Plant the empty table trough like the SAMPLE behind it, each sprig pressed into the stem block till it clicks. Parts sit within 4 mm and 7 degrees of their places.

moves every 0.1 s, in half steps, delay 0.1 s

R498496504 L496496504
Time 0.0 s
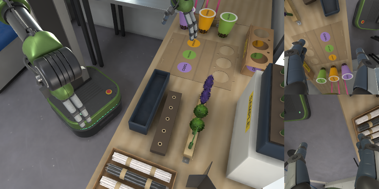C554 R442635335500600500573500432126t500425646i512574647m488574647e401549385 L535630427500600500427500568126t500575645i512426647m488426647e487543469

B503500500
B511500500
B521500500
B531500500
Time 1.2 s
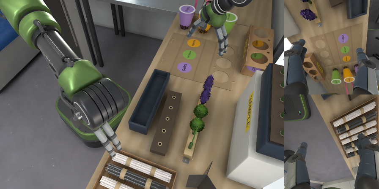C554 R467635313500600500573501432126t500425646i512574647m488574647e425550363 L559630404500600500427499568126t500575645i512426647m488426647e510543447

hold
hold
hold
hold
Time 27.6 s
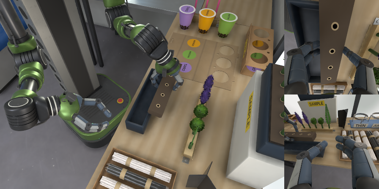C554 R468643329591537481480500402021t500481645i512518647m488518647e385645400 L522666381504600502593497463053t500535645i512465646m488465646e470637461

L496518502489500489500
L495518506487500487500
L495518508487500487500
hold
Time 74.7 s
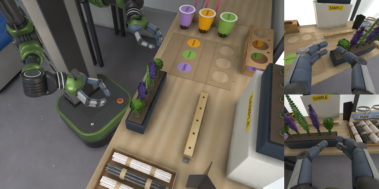C554 R463651357588536469467500406020t500481646i512518647m488518646e370644434 L511643420564537433428500431020t500519645i512482647m488482647e422637523

hold
hold
hold
hold
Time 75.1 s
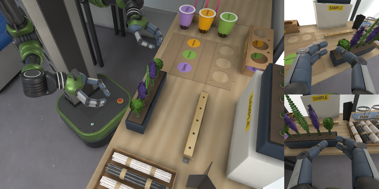C554 R463651357588536469467500406020t500481646i512518647m488518646e370644434 L511643420564537433428500431020t500519645i512482647m488482647e422637523

hold
hold
hold
hold
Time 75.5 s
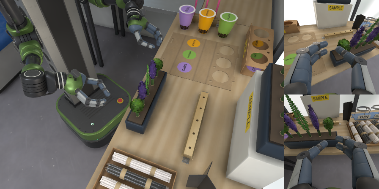C554 R463651356588536469467500406020t500481646i512518647m488518646e370644434 L511643420564537433428500431020t500519645i512482647m488482647e422637523

done
